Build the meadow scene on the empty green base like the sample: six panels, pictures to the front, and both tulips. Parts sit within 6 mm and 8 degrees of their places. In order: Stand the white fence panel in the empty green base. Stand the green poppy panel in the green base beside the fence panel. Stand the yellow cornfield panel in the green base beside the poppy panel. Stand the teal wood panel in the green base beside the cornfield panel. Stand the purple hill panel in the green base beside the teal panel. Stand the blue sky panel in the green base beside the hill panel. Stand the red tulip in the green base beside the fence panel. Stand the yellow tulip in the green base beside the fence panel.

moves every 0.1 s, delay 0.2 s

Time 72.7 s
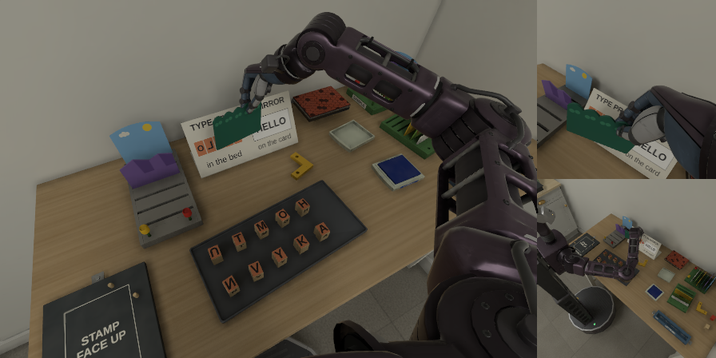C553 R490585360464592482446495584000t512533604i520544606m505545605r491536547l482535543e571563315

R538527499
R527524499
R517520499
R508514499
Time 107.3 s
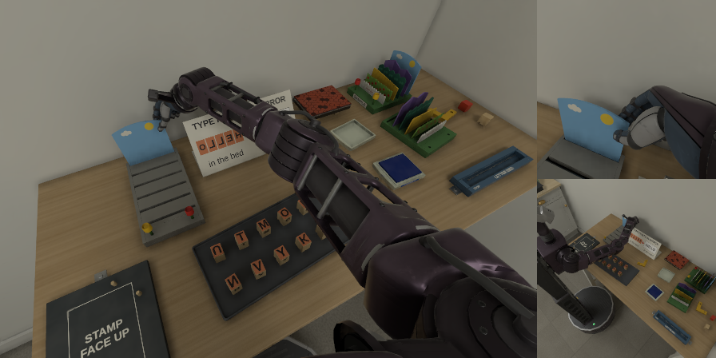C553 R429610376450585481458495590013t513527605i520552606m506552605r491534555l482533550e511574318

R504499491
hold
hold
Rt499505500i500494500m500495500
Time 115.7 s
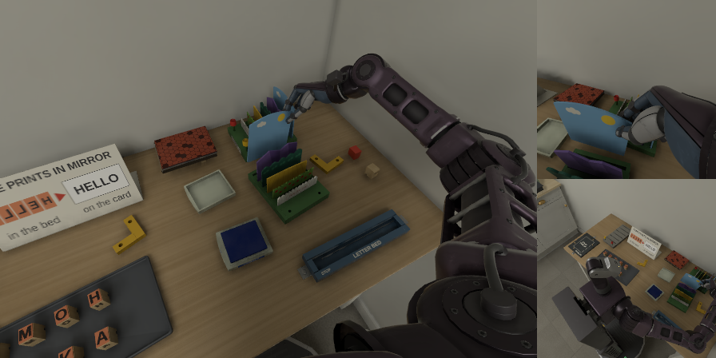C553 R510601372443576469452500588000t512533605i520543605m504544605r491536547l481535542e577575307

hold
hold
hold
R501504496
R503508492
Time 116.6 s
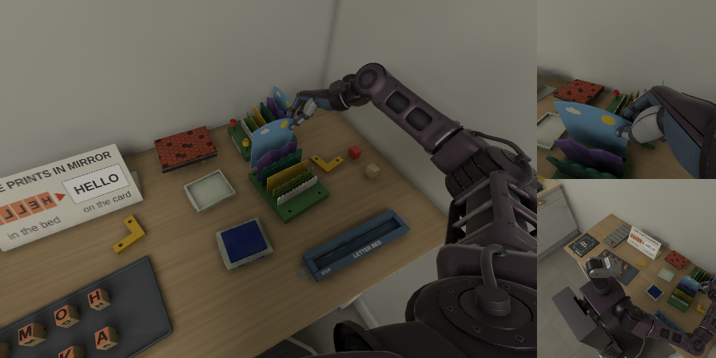C553 R511605370443576469452500588000t512533605i520543605m504544605r491536547l481535542e579576305

R499506499t503516494i497493497
R499507499
hold
R500501499
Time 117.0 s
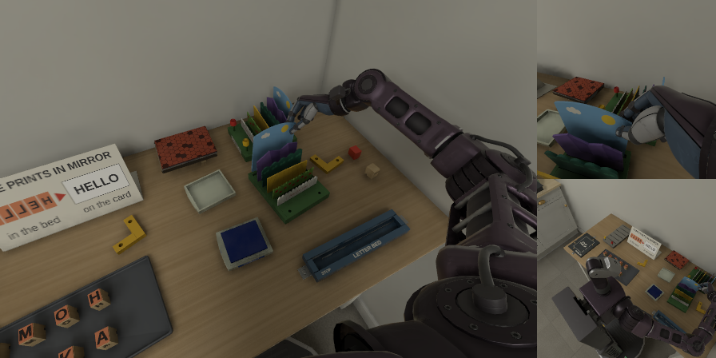C553 R512607370443576469452500588000t512533605i520543605m504544605r491536547l481535542e580577305

hold
R499499499500500499500
R499499499
hold
hold
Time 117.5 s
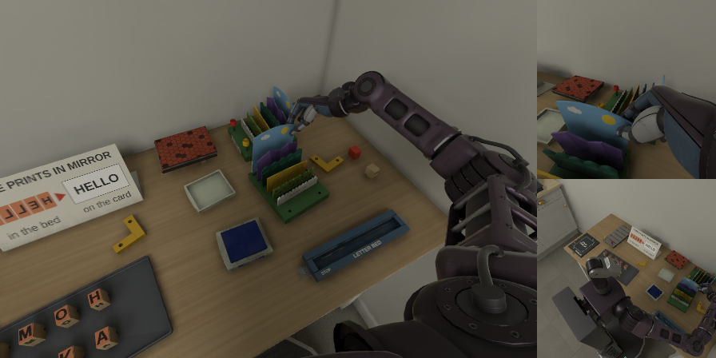C553 R512608370444576469452500588000t512533605i519543605m504544605r491536547l481535542e580578304

R501502500502498499500
R502504501503497498500
R498503499505497495500
R494500496506499492500
R493499494506500492500
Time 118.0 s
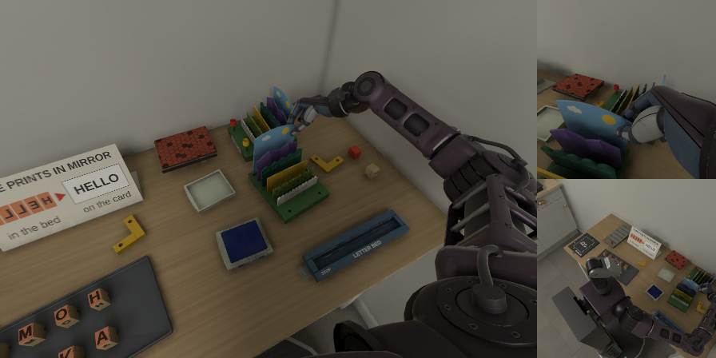C553 R512609370445578469450499587000t512533605i519543605m504544605r491536547l481535542e579578305

R495501495504500494500
R496502497
R497503498t502512496i499495498m500495497
Rt501504499i500498499m500498499
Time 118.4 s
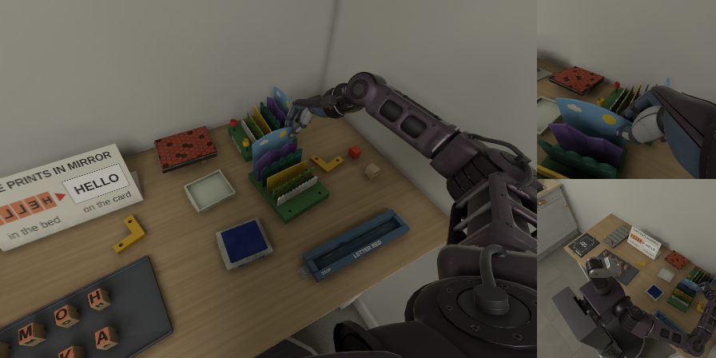C553 R511610369453585474449498586000t512533605i519544605m504544605r491536547l481535542e580577305

Rt500499500i500501500m500501500
Rt500497500i500503500m500503500
Rt500495500i500505500m500505500
Rt501494500i500507500m500506500r500499503l500499503
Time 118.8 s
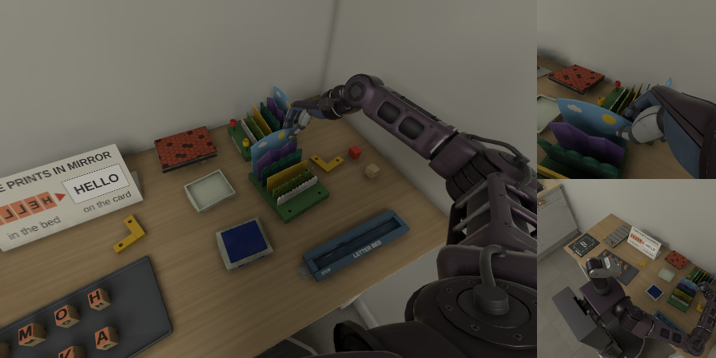C553 R510611369454585475449498586000t512532605i519545606m504545605r491536547l481535542e580577305

Rt501497500i500505500l500499502
Rm501502500r500498506l501498505
Ri501501500r500499503l500499502
Ri501500500l501498503
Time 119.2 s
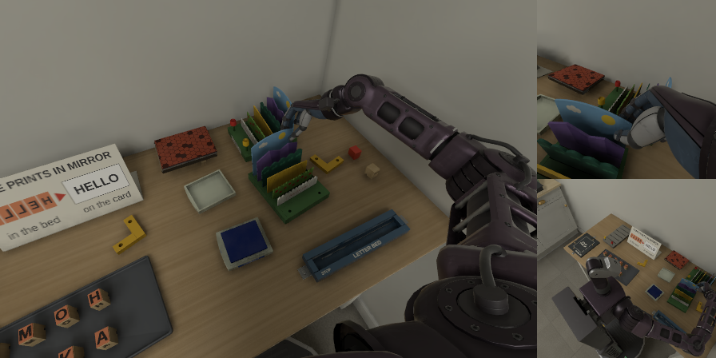C553 R510611369454585474449498586012t512527605i519551605m504551605r491535549l481534544e580577305

Rr500500502l501499502
hold
hold
Rr500500502l500500501
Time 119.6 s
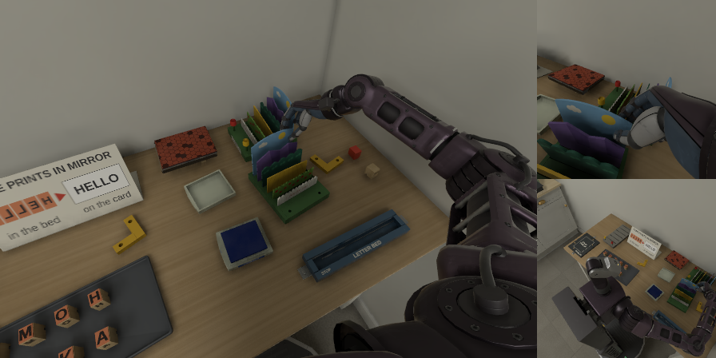C553 R510611369454585474449498586012t513527605i520552605m505551605r491534553l482532548e580577305

R501496500
R505489502
R507480502501500499500l500501501e505488501
R505475499501501499500
R498473492501502500500t500495500i500506500m500506500
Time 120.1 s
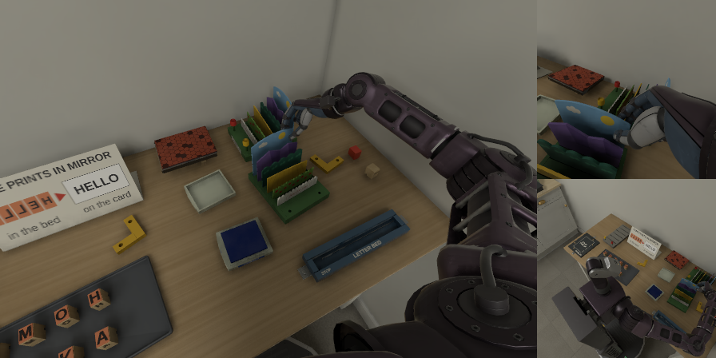C553 R511609369454585474449498586012t513527605i520552605m505551605r491534555l482532549e580576305

R488477481502503500500
R478482470503505500500
R471491460504507499500
R467498456505508500500
